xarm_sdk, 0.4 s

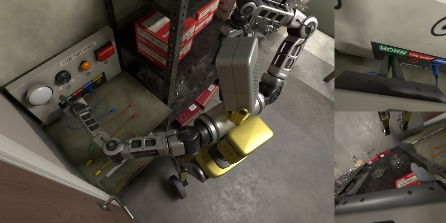R 301 -144 419, 2 2 -100, 0 100 2, 110. L 612 579 65, 74 19 -64, 25 -97 0, 12. Base. Camera -114 488 1094, 36 -30 -89, -54 -84 7
right.set_servo_cartesian([300.8, -144.4, 418.7, 178.6, 1.2, -179.9])
right.set_gripper_position(850)
left.set_servo_cartesian([611.8, 578.9, 65.4, -180.0, -50.3, 14.4])
left.set_gripper_position(93)
base.move(0.0, 0.0, 0.0)

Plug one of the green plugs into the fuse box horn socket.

right.set_servo_cartesian([300.8, -144.5, 418.7, 178.6, 1.2, -180.0])
left.set_servo_cartesian([609.8, 578.0, 67.5, -180.0, -50.2, 14.4])
left.set_gripper_position(177)
